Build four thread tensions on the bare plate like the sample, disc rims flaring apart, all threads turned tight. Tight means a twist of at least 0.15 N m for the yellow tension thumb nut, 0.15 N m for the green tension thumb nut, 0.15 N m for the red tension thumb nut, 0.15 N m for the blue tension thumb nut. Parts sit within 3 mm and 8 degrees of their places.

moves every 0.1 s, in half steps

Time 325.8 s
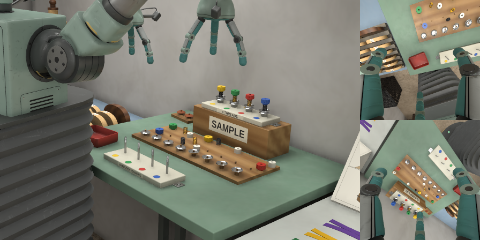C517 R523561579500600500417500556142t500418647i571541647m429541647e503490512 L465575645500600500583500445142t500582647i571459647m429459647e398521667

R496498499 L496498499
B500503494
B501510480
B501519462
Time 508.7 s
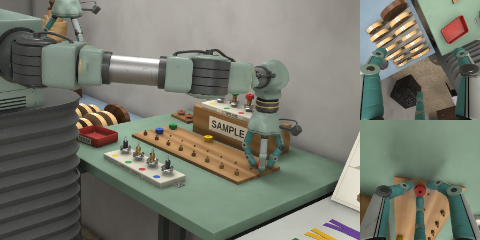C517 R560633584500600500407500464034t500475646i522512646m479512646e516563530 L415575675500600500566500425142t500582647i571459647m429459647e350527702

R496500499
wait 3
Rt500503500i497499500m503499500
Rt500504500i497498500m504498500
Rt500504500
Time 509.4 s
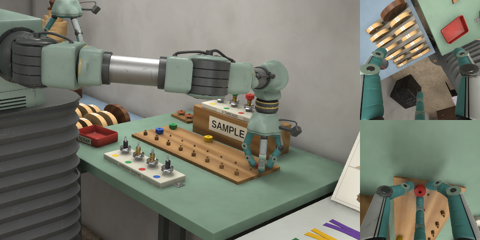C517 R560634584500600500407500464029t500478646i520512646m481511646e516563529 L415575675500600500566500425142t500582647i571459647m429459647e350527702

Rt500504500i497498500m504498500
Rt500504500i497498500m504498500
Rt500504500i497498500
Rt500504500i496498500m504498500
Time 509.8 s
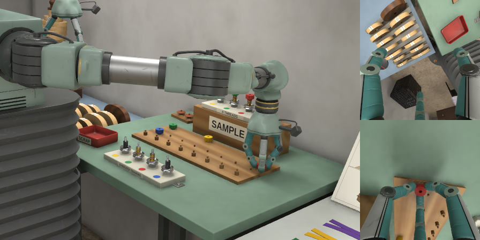C517 R560634584500600500407500464022t500482647i518510646m484509647e516563529 L415575675500600500566500425142t500582647i571459647m429459647e350527702

Rt500503499i496498498m504497498
Rt500509495i488493493m512493493
Rt500514492i481489489m519489488
Rt500515492i481489489m519489488
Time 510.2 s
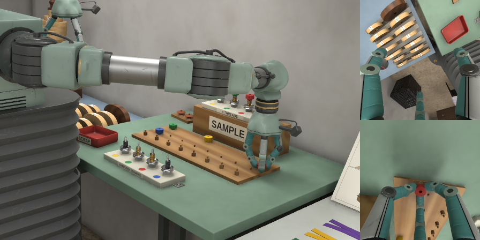C517 R560634584500600500407500464019t500483646i516509646m486508646e516563529 L415575675500600500566500425142t500582647i571459647m429459647e350527702

R498490500t500514493m518490489
R498482500
R498468500
R494456499500492500500
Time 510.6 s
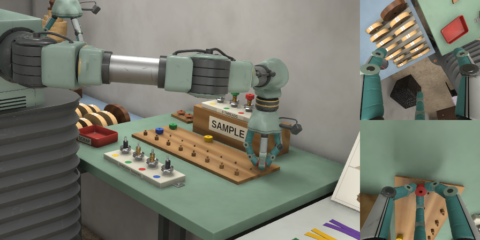C517 R560632584500600500407500464018t500484646i516509646m486508645e516562529 L415575675500600500566500425142t500582647i571459647m429459647e350527702

R480440498500456500500
R464432497500412500500
R442436495500380500500
R426446494500366500500
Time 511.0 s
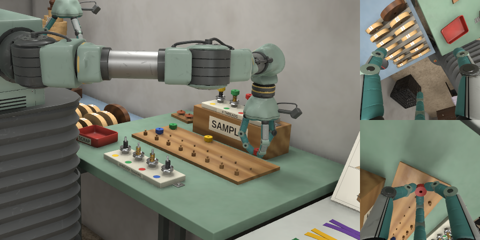C517 R556622584500600500427500432018t500484646i516509646m486508645e515556525 L415575675500600500566500425142t500582647i571459647m429459647e350527702

R414460494500362500500
R407468495500360500500
R405476495500358500500
R404480492500358502500
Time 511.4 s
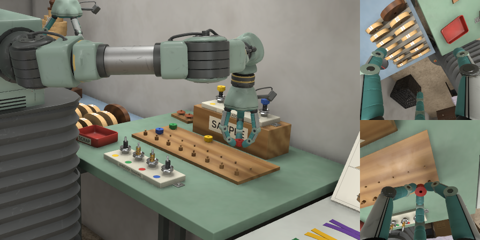C517 R541617583501600500496500400018t500484646i516509646m486508645e514551518 L415575675500600500566500425142t500582647i571459647m429459647e350527702

R404484492498358502500
R403486494500360502500
R403490494500360500500
R403490494500360500500e494480489
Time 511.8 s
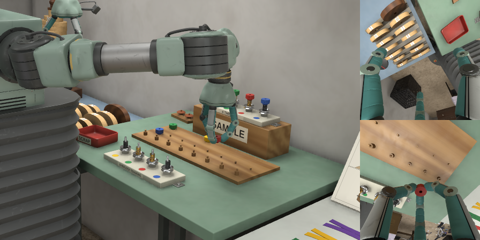C517 R526615582500600500569500428018t500484646i516509646m486508645e513548513 L415575675500600500566500425142t500582647i571459647m429459647e350527702

R404492492500360500500e494478489
R403494494500360502500e496478499
R404498492500360502500
R403500494500358502500
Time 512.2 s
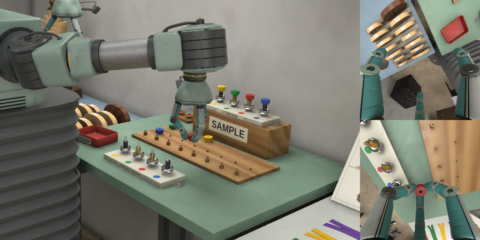C517 R511614581500600500600500498018t500484646i516509646m486508645e512544511 L415575675500600500566500425142t500582647i571459647m429459647e350527702

R404502492500358500500i481489489m518491490
R403504494500358500500
R406510493500360500500
R412516494500368502500
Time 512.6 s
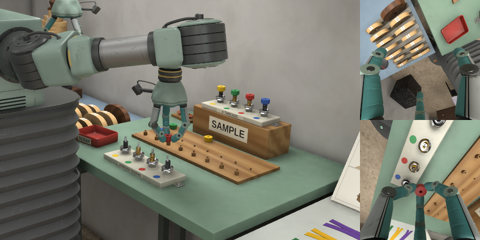C517 R495615580500600501571499571018t500484646i516509646m487508645e512542513 L415575675500600500566500425142t500582647i571459647m429459647e350527702

R438520495500404502500
R464520497
R486514497
R496508499500494500500
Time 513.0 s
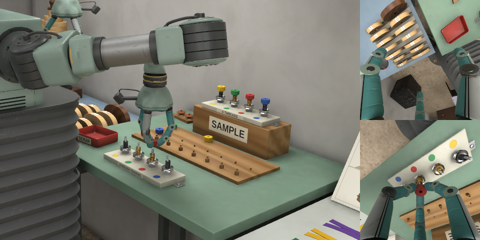C517 R487619579500600500536500593018t500484646i517509646m487508645e512543516 L414575676500600500566500425142t500582647i571459647m429459647e350527702

hold
hold
hold
R498498498
R501500496
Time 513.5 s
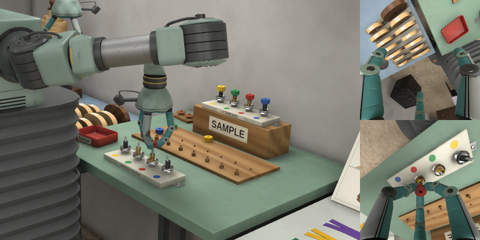C517 R487619579500600500535500594018t500484646i517509646m487508645e512543516 L415575675500600500566500425142t500582647i571459647m429459647e350527702

R501506496
R500512498
hold
hold
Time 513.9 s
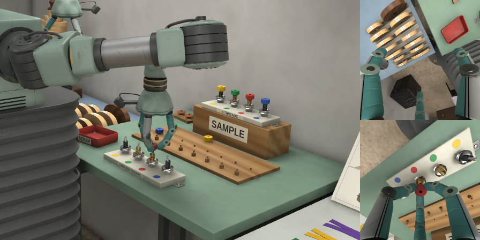C517 R488621579500600500535500594018t500484646i517509646m487508645e513544516 L415575675500600500566500425142t500582647i571459647m429459647e350527702

Ri480490488m517491490
hold
R498498498
hold
R498500498
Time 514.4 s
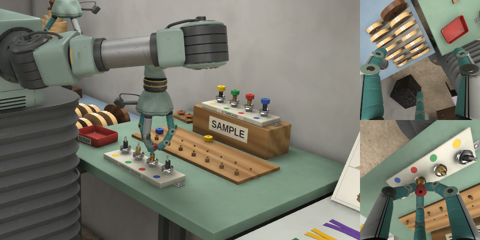C517 R488621579500600500535500594018t500484646i516509646m486508645e513544516 L415575675500600500566500425142t500582647i571459647m429459647e350527702

R498502500
R498504500
R498506500
R496506499
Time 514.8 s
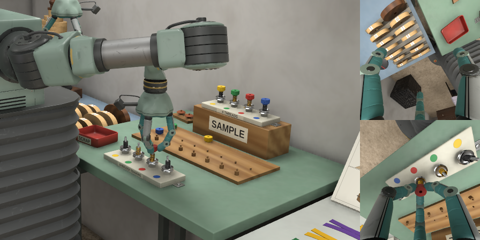C517 R488622579500600500535500594018t500484646i516509646m486508645e513544516 L415575675500600500566500425142t500582647i571459647m429459647e350527702

hold
hold
hold
R496498499500546500500t501518490i475486483m524488484
R496498499500590500500t501520489i474485482m526487483e502510502
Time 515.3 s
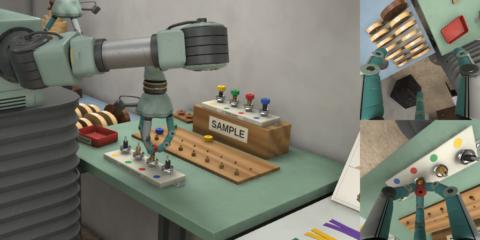C517 R488622579500600500539500592017t500484645i516509645m486508646e513545516 L415575675500600500566500425142t500582647i571459647m429459647e350527702

R496498499500626500500i473485481m526487482
R498498502500640500500t501520489
R498498502500644500500
R498498502500646500500
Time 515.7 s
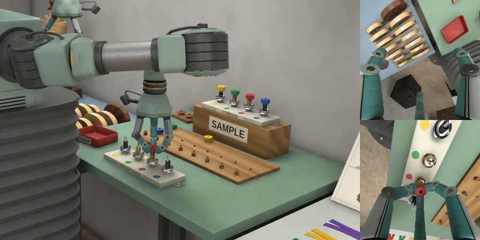C517 R487623579500600500586500551017t500484645i516509645m487508645e513548516 L415575675500600500566500425142t500582647i571459647m429459647e350527702

R498498502500646498500
R500498502500646498500
R500498502500644498500
R500498502500644500500
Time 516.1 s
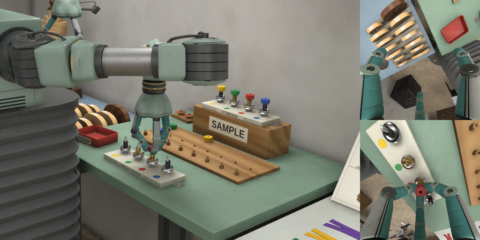C517 R487623579500600500596500472017t500484645i516509645m487508645e514553515 L414575675500600500566500425142t500582647i571459647m429459647e350527702

R502498502500646500500e502522498
R502498500500646498500
R502498500500646498500
R502500500500646498500
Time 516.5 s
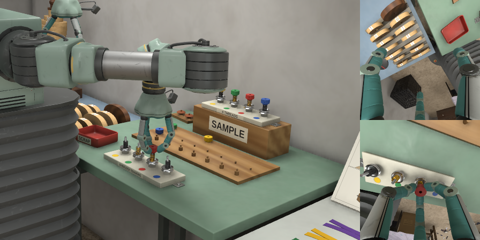C517 R487623579500600500536500407017t500484645i516509645m486508645e514556515 L414575676500600500566500425142t500582647i571459647m429459647e350527702

R502498498500646498500
R502498498500646498500
R500498498500646500500
R500498498500646500500
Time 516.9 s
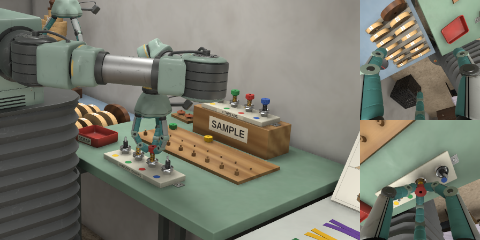C517 R487623580500600500457500410017t500484645i516509645m487508645e514561515 L414575676500600500566500425142t500582647i571459647m429459647e350527702

R501498496500646500500e498524500
R501498496500646500500
R499498496500644500500
R499498496500644500500
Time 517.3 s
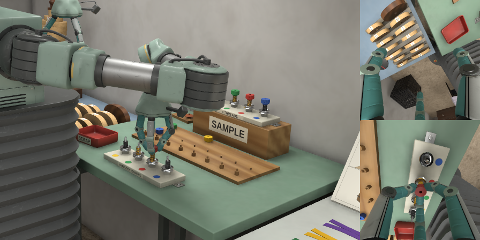C517 R487623580500600500405500470017t500484645i516509645m486508645e513565514 L415575676500600500566500425142t500582647i571459647m429459647e350526702

R499498496498644500500
R497498495498646500500
R496498497500646500500
R496498497500646500500e500526502
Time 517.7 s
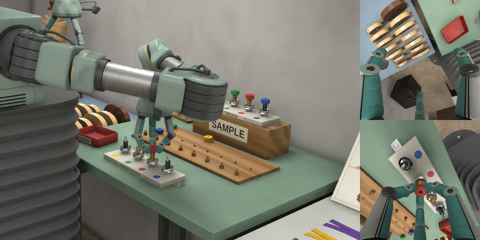C517 R488623580500600500413500548017t500484645i516509645m487508645e513570515 L415575676500600500566500425142t500582647i571459647m429459647e350526702

R494498497500646500500t501520488m526488482
R494498497500644502500
R494498499500644502500
R494498499500636502500
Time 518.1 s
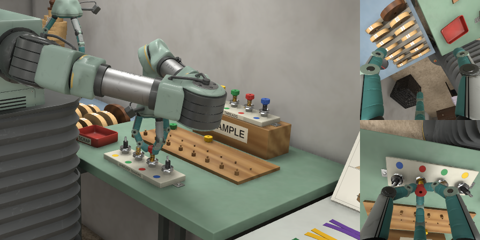C517 R488623579500600500466500594017t500484645i516509645m487508645e512575515 L415575675500600500566500425142t500582647i571459647m429459647e350527702

R494498499500600500500
R494498501500556500500
hold
Rt501519489i473484481
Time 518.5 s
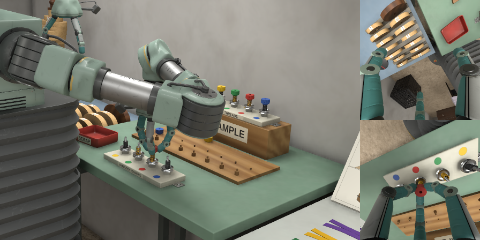C517 R488623579500600500519500598017t500484645i516509645m487508645e512578515 L415575675500600500566500425142t500582647i571459647m429459647e350527702

hold
hold
R496498501500494500500t500510495i485492492m514494493
R496498501500484500500t500501500i499500500m501500500
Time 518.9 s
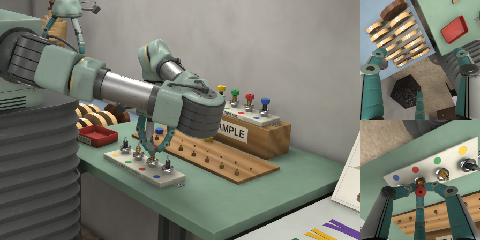C517 R488623579500600500519500598018t500484645i516509645m486508646e512578515 L415575675500600500566500425142t500582647i571459647m429459647e350527702

R496498501500446500500t500499500i501501500m499501500
R496498501500404500500t500498500i502501500m498502500
R496498499500370500500t500497499i503501499m498502499
R496498499500356500500t500494500i505503500m496504500
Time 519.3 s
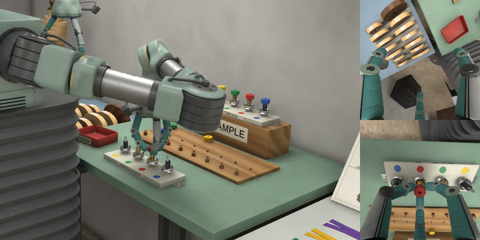C517 R487623579500600500468500595025t500480645i518511645m483510646e512575515 L414575675500600500566500425142t500582647i571459647m429459647e350527702

R498498500500354500500t500493500m495503500
R498498500500354500500t500495501i503502501
R498496500500352500500m497501501
R498496498500352500500i501500501
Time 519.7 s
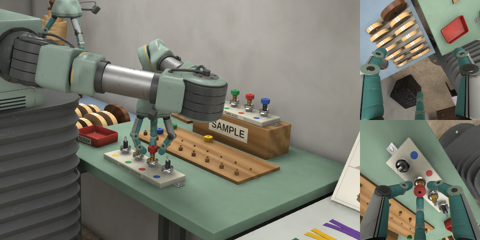C517 R487623580500600500408500540035t500474646i522513646m478513646e513570515 L415575675500600500566500425142t500582647i571459647m429459647e350527702

R498496498500352500500
R498498498500352500500
R498498500500352500500
R498498500500352500500
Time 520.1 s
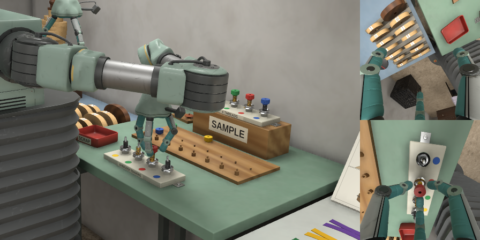C517 R487623579500600500405500469036t500474646i523513647m477513647e514565515 L415575675500600500566500425142t500582647i571459647m429459647e350527702

R498496500500352500500
R498496500500352500500e502466502 Le502500500
R498496500502352500500
R498496498500354500500
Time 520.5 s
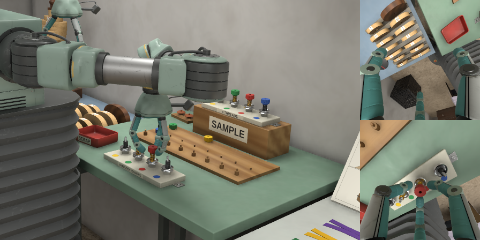C517 R487623580500600500469500405036t500474646i523513647m477513647e514560515 L415575675500600500566500425142t500582647i571459647m429459647e350527702

R498498498500354500500
R498498498500352500500
R498498500500352500500
R498496500500352500500
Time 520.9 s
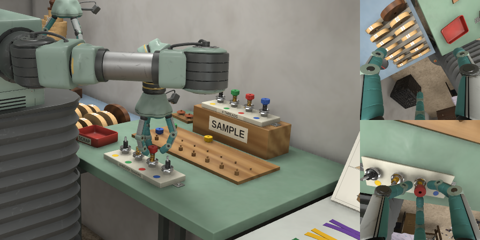C517 R487623579500600500549500413036t500474646i523513647m477513647e514556515 L415575675500600500566500425142t500582647i571459647m429459647e350527702

R498496500500352500500
R498498498500352500500
R498498498500352500500e500470502
R498498498500352500500
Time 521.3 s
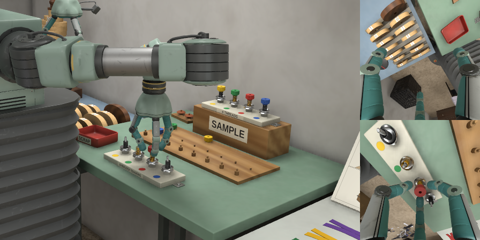C517 R487623579500600500598500478036t500474646i523513647m477513647e514552515 L415575675500600500566500425142t500582647i571459647m429459647e350527702

R498496500500352500500
R498498500500352500500
R498498500500352500500
R500498500500352500500
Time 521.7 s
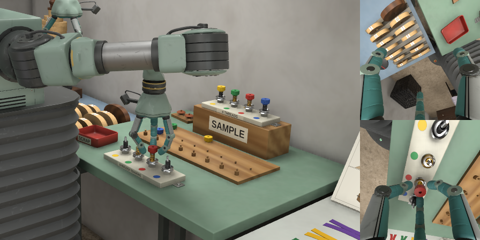C517 R487623579500600500582500557036t500474646i523513647m477513647e513548516 L415575675500600500566500425142t500582647i571459647m429459647e350527702

R500498500500352500500
R498496500500360500500
R498496498500400500500
R498498500500444500500
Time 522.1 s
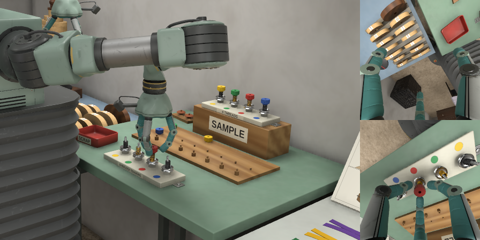C517 R487622579500600500525500597036t500474646i523513647m477513647e513544517 L415575675500600500566500425142t500582647i571459647m429459647e350527702

R498498498
hold
hold
hold
R498498500500502500500t500505500i496498500m505497500
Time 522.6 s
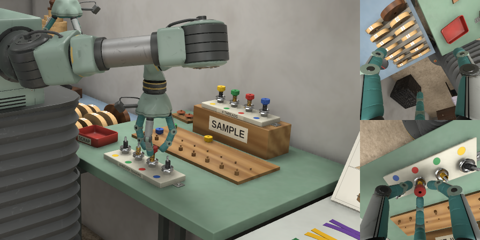C517 R487623579500600500520500598036t500474646i523513647m478513647e513544517 L415575675500600500566500425142t500582647i571459647m429459647e350527702

R498498500500506500500
R498498500500510500500t500505500i496498500m505497500
R498498500500520500500t500505500i496498500m505497500
R498498500500556500500t500505500i496498500m505497500
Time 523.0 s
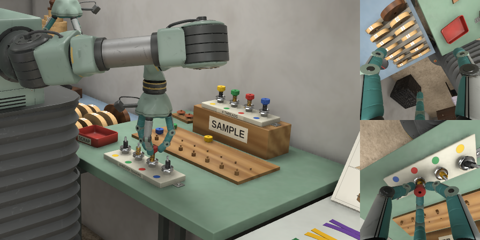C517 R487623579500600500527500596024t500480647i518510647m483509647e513544517 L415575675500600500566500425142t500582647i571459647m429459647e350527702

R498498498500596500500t500502500i496497500m505497499e500510502
R498498498500626500500t500499500i496497500m501500499
R498498500500640500500t500505498i495498498m506496497
R498498500500646500500t500514494i484493492m516489491
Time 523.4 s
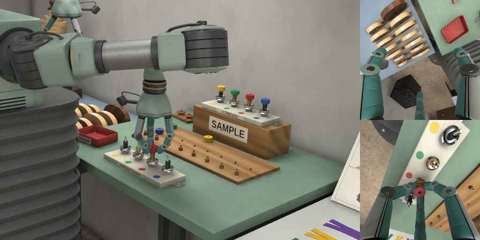C517 R487623580500600500582500558020t500482646i516508647m485510647e513546516 L414575676500600500567500425142t500582647i571459647m429459647e350527702

R498498498500648500500t500519490i477489485m524485484
R498498498500648500500t500520490i475488484m526483482
R498498498500646500500t500521488i473487481m528482479
R498496498500646500500t500522488i472487480m529481478
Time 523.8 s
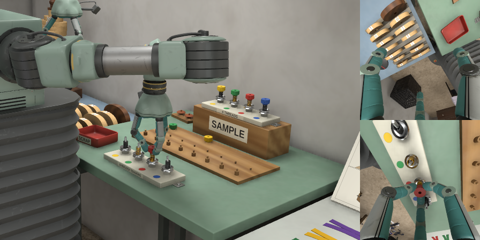C517 R487623580500600500599500489017t500484646i515506646m486510647e514551516 L415575675500600500566500425142t500582647i571459647m429459647e350527702

R498496498500646500500
R498496498500648500500t500521488i471488481
R498496500500648498500
R498496500500648500500e502522500
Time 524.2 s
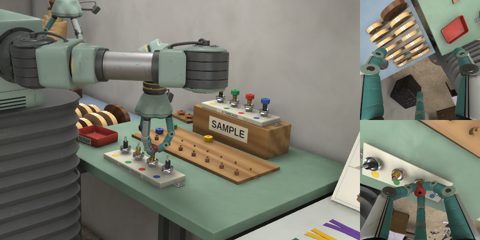C517 R487623579500600500550500414017t500484646i516505646m487511646e514556515 L415575675500600500566500425142t500582647i571459647m429459647e350527702

R498496500500646500500i471490481m527480479
R498496498500646500500
R498496500500646500500
R496496499500648500500
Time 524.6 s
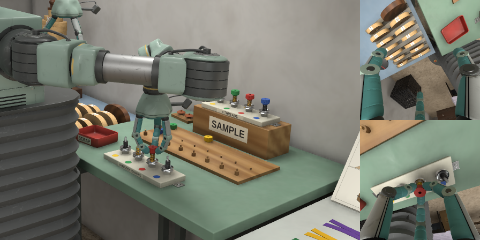C517 R487623579500600500481500402017t500484646i515506646m487510647e514559514 L415575675500600500566500425142t500582647i571459647m429459647e350526702

R496496499500648500500
R496496499498648500500e501524504
R496496499498646500500i470490481m527479478
R496496499498646500500
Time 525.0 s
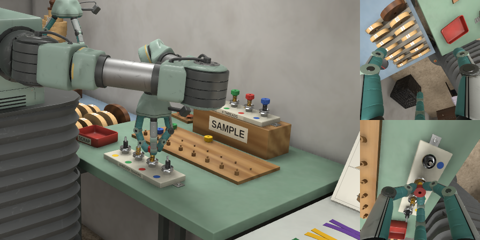C517 R487623579500600500410500457017t500484646i515506646m487510647e514564514 L415575675500600500566500425142t500582647i571459647m429459647e350527702

R498496500500646500500
R498496500500648500500
R498496500500648498500
R498496502500648500500
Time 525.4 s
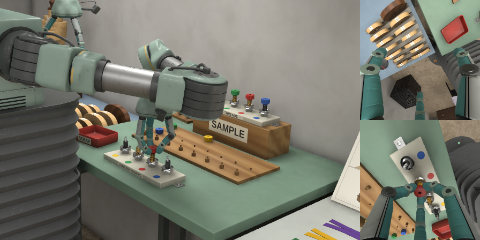C517 R487623579500600500407500537017t500484646i515506646m486510647e513569514 L415575675500600500566500425142t500582647i571459647m429459647e350527702

R498496502500646500500
R498496500500646500500i471491481e497528508
R498496500500646500500
R498496500500648500500
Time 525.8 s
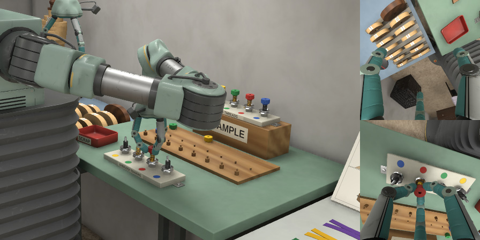C517 R487623579500600500464500593017t500484646i515507646m486510647e513574515 L415575675500600500566500425142t500582647i571459647m429459647e350527702

R498496500500640500500
R500496500500602500500
hold
R500496500500522500500t500516492i477495488m522483485
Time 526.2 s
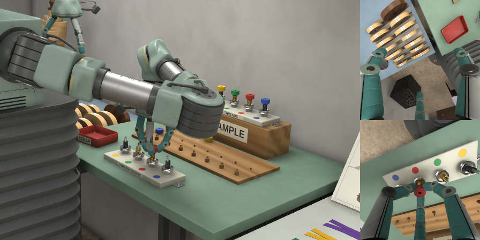C517 R487623579500600500517500598017t500484646i515507646m486510647e512578515 L414575675500600500566500425142t500582647i571459647m429459647e350527702

Rt500517491i475494486m523483483
Rt500519490i473493484m526481480
Rt500522488i471491481m529480477
R500496500500498500500t500511494i484495492m516489490
R500496500500494500500t500499500i500499500m501500500
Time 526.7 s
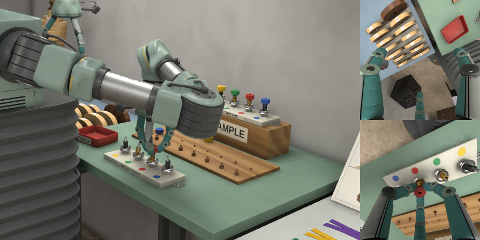C517 R487623579500600500519500598017t500484646i515507646m486509647e512579515 L414575675500600500566500425142t500582647i571459647m429459647e350527702

R500496500500468500500t500498500i501501500m499501500
R500498498500424500500t500498500i502502500m498501500
R498498498500386500500t500497500i503502500m497502500
R498498498500364500500t500495500i505503500m494504500
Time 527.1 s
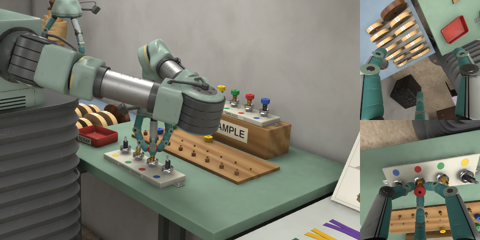C517 R487623579500600500486500599024t500480646i517509646m483511647e512576515 L415575675500600500566500425142t500582647i571459647m429459647e350527702

R496498499500356500500t500495500i504503500m495502500
R498498500500352500500t500497500
R498498500500352500500
R498496498500352500500
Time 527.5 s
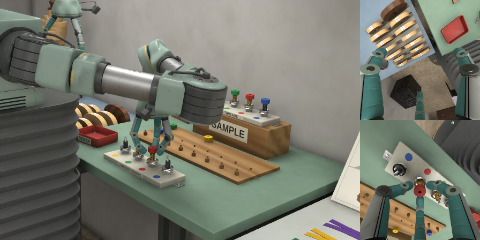C517 R487623579500600500418500558034t500475646i521512646m478513647e513571515 L415575675500600500566500425142t500582647i571459647m429459647e350527702

R498496498500352500500m500500499
R498496498500352500500i500501500
R498498500500354500500e504468501
R498498500500354500500
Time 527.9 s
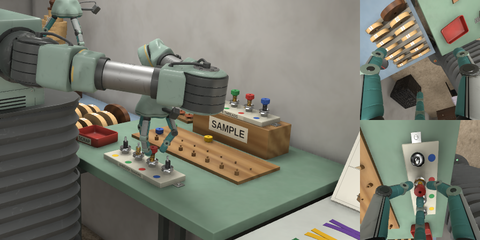C517 R487623579500600499402500479034t500475646i521512647m479513646e514566515 L415575675500600500566500425142t500582647i571459647m429459647e350527702

R498498500500352500500
R498498498500352500500
R498498500500352500500
R498496498500352500500
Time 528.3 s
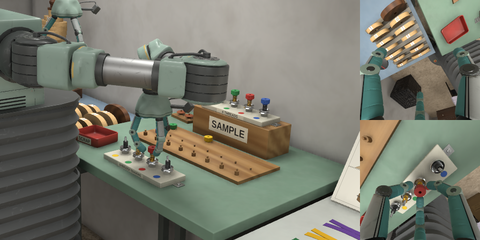C517 R487623579500600499450500413034t500475646i521513647m478513646e514561515 L415575675500600500566500425142t500582647i571459647m429459647e350527702

R498496500500352500500
R498496500502352500500e500468500
R498498500500354500500
R498498498500354500500
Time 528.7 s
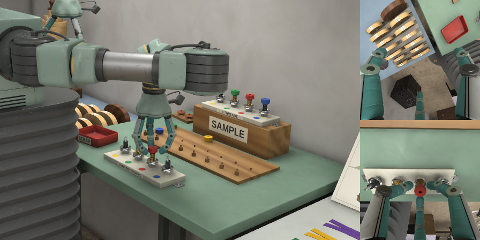C517 R487623579500600500530500405034t500475646i521513647m478513646e514556515 L415575675500600500566500425142t500582647i571459647m429459647e350526702

R498500498500352500500
R498498500500352500500
R498496500500352500500
R498496500500352500500
